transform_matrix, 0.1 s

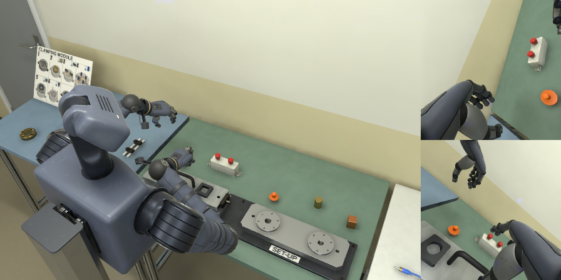R 448 111 1016, 34 7 -94, 92 19 34, 96, tips 16 -12 123, 24 106 124, 6 106 126, -10 40 66, -22 39 60. L 583 314 1053, 27 21 -94, -83 54 -12, 44, tips 15 -17 125, 21 -77 126, 4 -77 126, -13 -77 122, -28 -79 109. Camera -287 -642 2078, 58 47 -67, 59 -80 -6
right matrix: -0.199 0.920 0.337 0.448 0.980 0.186 0.068 0.111 0.000 0.344 -0.939 1.016; gripper: 0.096; thumb: 0.016 -0.012 0.123; index: 0.024 0.106 0.124; middle: 0.006 0.106 0.126; ring: -0.010 0.040 0.066; little: -0.022 0.039 0.060
left matrix: -0.485 -0.832 0.270 0.583 -0.814 0.542 0.209 0.314 -0.320 -0.118 -0.940 1.053; gripper: 0.044; thumb: 0.015 -0.017 0.125; index: 0.021 -0.077 0.126; middle: 0.004 -0.077 0.126; ring: -0.013 -0.077 0.122; little: -0.028 -0.079 0.109

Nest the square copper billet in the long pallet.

right matrix: -0.199 0.920 0.337 0.449 0.980 0.186 0.068 0.105 0.000 0.344 -0.939 1.016; thumb: 0.016 -0.013 0.123; index: 0.024 0.106 0.125; little: -0.021 0.039 0.061
left gripper: 0.045; thumb: 0.015 -0.018 0.125
